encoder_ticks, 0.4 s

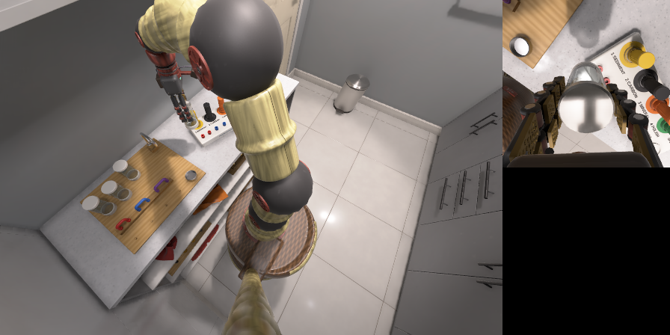R joints 18 -2 24 92 1 66 -60, 522 -154 259, 0 1 -100, 67 -74 0, 54. Torso joints 174. Base. Camera 11 138 795, 25 -38 -89, -83 -55 0
2251,2030,2318,3094,2056,2795,1363,54,174,0,0,2048

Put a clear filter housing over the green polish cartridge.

2384,2044,2318,3084,2052,2795,1080,45,174,0,0,2048
